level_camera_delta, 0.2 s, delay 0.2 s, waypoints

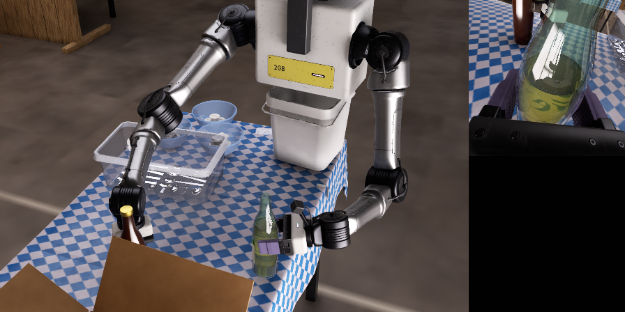R -286 1032 1140, -1 100 -5, -93 -3 -37, 27. L 48 945 1103, -99 15 8, 8 0 100, 65. Base. Camera 1058, -1 54 84, 100 3 0

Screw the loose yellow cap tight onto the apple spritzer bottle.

R511456513484469507473 L501499500500500499490 B500500500
